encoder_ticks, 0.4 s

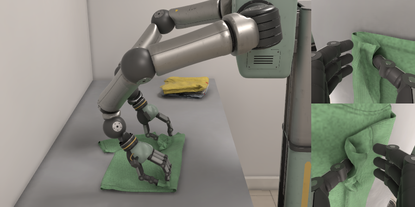R joints 81 18 -125 75 -71 31 -49, 398 -164 45, -58 0 -81, -79 -24 56, 32, tips 0 -25 145, 23 24 147, 0 24 147, -23 24 147. L joints 78 20 -122 76 -75 30 -39, 369 176 40, -64 -1 -77, 77 -3 -64, 31, tips 0 25 145, 23 -24 147, 0 -24 147, -23 -24 147. Torso joints 836. Base. Camera 196 1463 763, 13 -93 -33, -99 -13 -3
2975,2250,629,2905,1238,2402,1490,32,0,-25,145,23,24,147,0,24,147,-23,24,147,2938,2276,656,2913,1200,2394,1603,31,0,25,145,23,-24,147,0,-24,147,-23,-24,147,836,0,0,2048

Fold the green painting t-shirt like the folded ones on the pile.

3018,2263,628,2952,1253,2377,1511,34,0,-27,145,23,24,147,0,24,147,-23,24,147,2966,2300,673,2957,1205,2362,1628,34,0,26,145,23,-25,147,0,-25,147,-23,-25,147,837,0,0,2048
